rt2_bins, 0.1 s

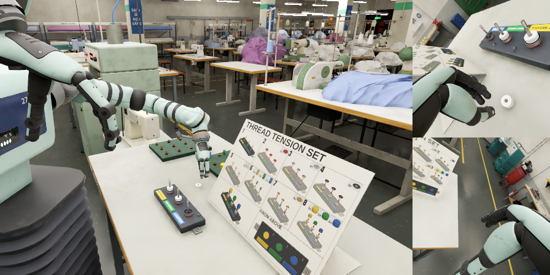R 468 -309 1225, 0 0 -100, 100 0 0, 81, tips 13 -10 103, 18 89 104, 3 90 105. L 515 291 849, 1 -2 -100, -44 90 -3, 12, tips 13 -27 104, 20 -51 106, 5 -52 105. Base. Camera 664 -575 1336, -14 92 -37, 99 15 -1

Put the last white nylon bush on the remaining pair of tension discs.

0 128 128 128 128 128 128 0 128 128 128 128 128 128 128 128 128 128 128 128 128 128 128 218 128 128 128 128 128 128 128 128 128 128 128 128
